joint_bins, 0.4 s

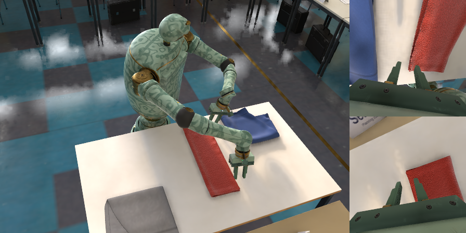R joints 103 27 -118 55 -115 81 -118, 668 -334 876, 18 -27 -95, -81 -58 2, 33. L joints 74 15 -79 96 113 -106 62, 412 -19 850, -20 -20 -96, -72 -63 28, 35. Torso joints 282. Base. Camera 727 -1301 2150, -29 65 -70, 90 44 4

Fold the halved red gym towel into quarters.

138 153 135 156 129 128 161 85 142 130 122 136 129 115 146 81 128 128 128 128
